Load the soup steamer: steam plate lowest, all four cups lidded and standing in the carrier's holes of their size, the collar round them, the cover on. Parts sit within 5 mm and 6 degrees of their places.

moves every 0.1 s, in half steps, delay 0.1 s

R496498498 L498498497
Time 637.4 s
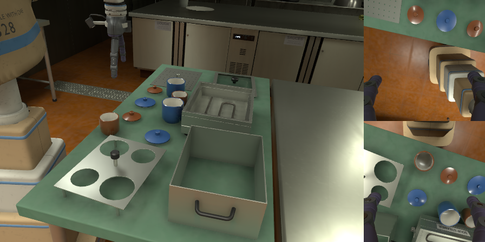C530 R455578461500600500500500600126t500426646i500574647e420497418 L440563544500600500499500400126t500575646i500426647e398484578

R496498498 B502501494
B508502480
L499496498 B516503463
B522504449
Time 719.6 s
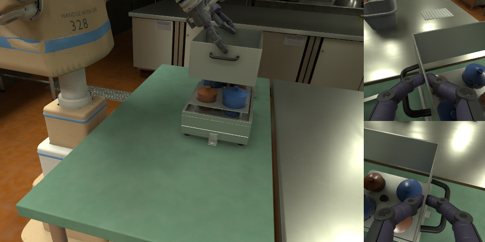C530 R534559455565576498497500400000t500494645i500507646e450497418 L551559519573556461453500412000t500508645i500495645e486509599

R496518498 L496516498
R498544501 L498542501
R498564501 L501564502
R496574501500500500500 L500574500500502500500
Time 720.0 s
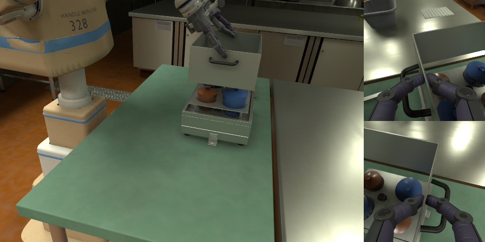C530 R534564454565576498496500400000t500494645i500507646e451499418 L551564519573556461453500412000t500508645i500495645e487512599

R493562500 L497562500
R494542499 L494542499
R493518497 L494518499
L494502499
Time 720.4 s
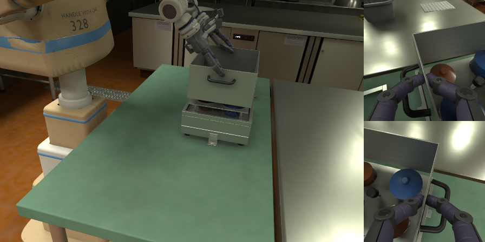C530 R534578455565576497496500400000t500494645i500507646e454507417 L552578519573556461453500412000t500508645i500495645e489520600

hold
hold
R498506497 L497506500
R498518497 L498518497
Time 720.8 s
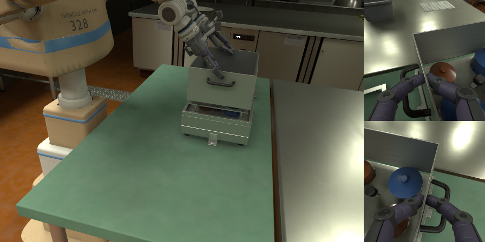C530 R534579455565576498496500400000t500494645i500507646e454507417 L551579519573556461453500412000t500508645i500495645e489521600

R498520497 L498520497
R496518498 L496518498
R494518499 L496516501500500500500
R494518499 L496516501
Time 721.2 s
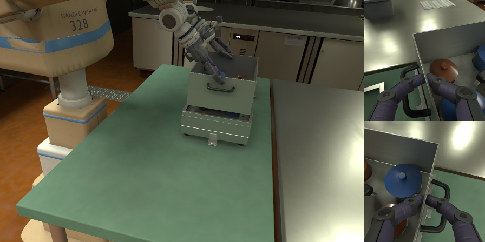C530 R534584454565576497496500400000t500494645i500507646e455510417 L552585519573556461453500412000t500508645i500495645e490524599

R494516499 L496516501
R496516498 L496518501t500474484i500533478
R496518498 L497518500
R496516498 L496514498
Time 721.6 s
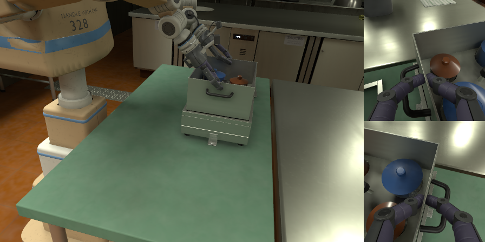C530 R534589455565576498496500400000t500494645i500507646e456513417 L551589519573556461453499412000t500508645i500495645e490527599

R496506498 L494506499
hold
hold
L497496500
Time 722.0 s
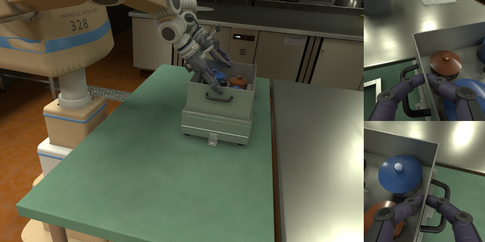C530 R534592455565576498496500400000t500494645i500507646e457515417 L551592519573556461453500412000t500508645i500495645e490529599

R496498498t500520489i500472484 L499498498t500480489i500526485
Rt500507497i500490496 Lt500493497i500509496
R496494498t500499500i500501500 L497496500t500501500i500499500
R496494498501500502500t500497500i500503500 L497494500t500503500i500497500
R499488498t500496499i500505499 L496488498t500504500i500495500
R497470500t500485500i500514500 L497468500t500517499i500481500e504476495
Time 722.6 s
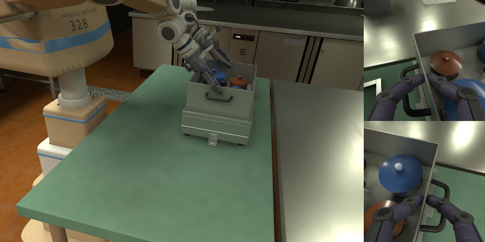C530 R534591454565576498496500400002t500491646i500509646e457515417 L551592519573556461453500412001t500511646i500493646e490529599

R495448496t500486500 L500450507t500528500i500471501e497466502
R493426487t500491500i500509501 L511458539502498503500t500528500i500469501
R492412479t500498500 L521478574505498506500t500517500
R487424458 L530500592505496511500t500507500
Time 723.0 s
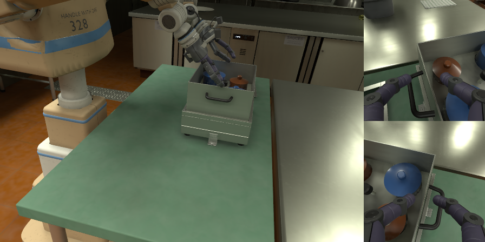C530 R534581453565576498496500400028t500477646i500521646e455509416 L553585523572557461453500412052t500537646i500468647e488523602

R481450440 L531518594507496513500
R482474441 L531526591508494514500
R487488455 L530530589509494516500
R492494476 L531532594509494516500
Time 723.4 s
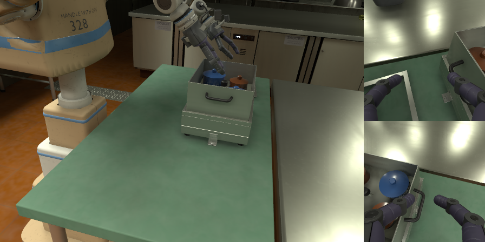C530 R531570443565576498496501400028t500478646i500522647e448502406 L560588544568565466456500410069t500543646i500457647e483524612

R495496494 L531532594507494517500
R496498501 L529538590507492517500
L527546584507492517500
L525556576509494516500
